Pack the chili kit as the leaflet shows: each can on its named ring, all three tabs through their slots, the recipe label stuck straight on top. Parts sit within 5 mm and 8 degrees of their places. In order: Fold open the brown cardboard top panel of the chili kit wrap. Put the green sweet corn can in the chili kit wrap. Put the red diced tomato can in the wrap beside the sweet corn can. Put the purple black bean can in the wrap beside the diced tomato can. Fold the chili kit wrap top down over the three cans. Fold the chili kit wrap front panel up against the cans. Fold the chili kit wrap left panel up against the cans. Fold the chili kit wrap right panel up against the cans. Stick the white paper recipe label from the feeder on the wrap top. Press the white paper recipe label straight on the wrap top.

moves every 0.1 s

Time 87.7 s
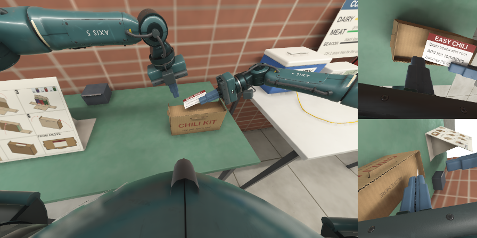C548 R524576344410542488458409494000e614537290 L502570342524596512595474514000e419515306 E502548

R501520496499497498500e496503504 L509514503
R504522498500498493500 L512517504
R507518500502499487500 L512516503
R507513501503500483500 L511516503
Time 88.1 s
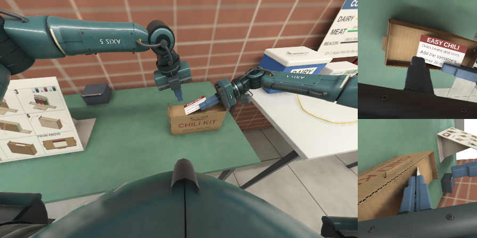C548 R526584343415551485449414493000e612536292 L506576343524596512596474514000e423518308 E502548

R506511501503500483500 L511517503
R504509501503500485500 L511516504
R503508501502500487500 L511516503
R502506500501500492500 L511516503
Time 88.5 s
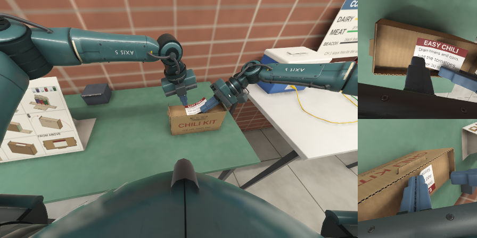C548 R527588343429569488432428490001e609529293 L511583345524596512596474514000e428522311 E502548

L510514503
R500502500 L506509502
hold
hold
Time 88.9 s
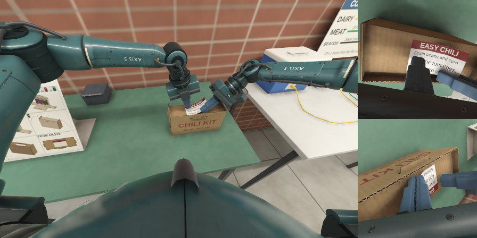C548 R527588343430571488430429489001e609528293 L514587346524596512595474514000e430524312 E502548

hold
R498501499 L502502501
R497501499 L504504501
R496500498 L504505501
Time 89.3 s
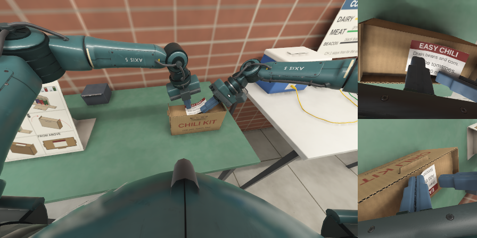C548 R527588343430571488430429490001e609528293 L514588346524596512595474514000e431524312 E502548

L503505501
R496501498 L502503500
hold
hold
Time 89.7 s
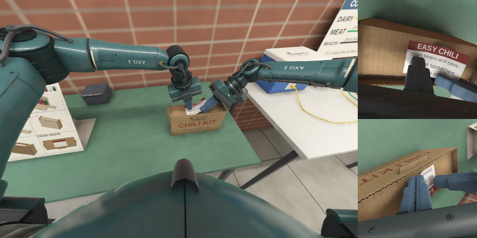C548 R527588343430571488430429490001e609527293 L515589346524596512595474515000e432525313 E502548

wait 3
L499500501
hold
L499500500
hold
